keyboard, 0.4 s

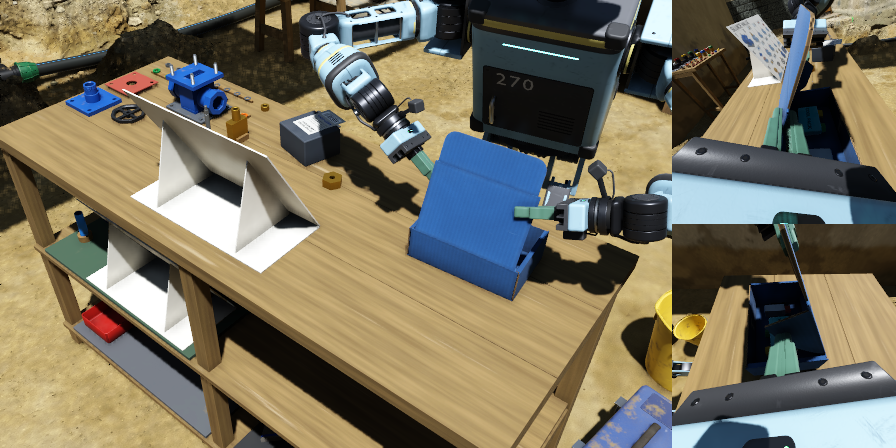R 209 771 1099, 62 55 -56, -55 -20 -81, 0. L 353 747 958, -85 28 44, 52 43 74, 7. Base. Camera 924, 0 63 78, 100 -1 0

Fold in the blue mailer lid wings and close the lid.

R> a2 r1 w30 k3 e2 j9 L> d15 f19 w22 k14 j9 x1
